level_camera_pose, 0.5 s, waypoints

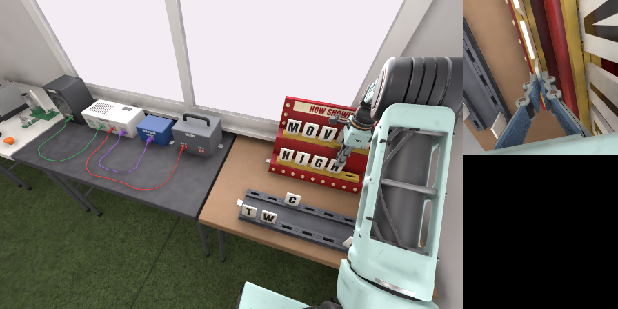R 420 609 526, 1 100 0, 32 -1 95, 5. Base. Camera 751, 0 74 68, 100 0 0
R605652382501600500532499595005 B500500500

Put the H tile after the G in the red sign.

R605653382501600500532499595020
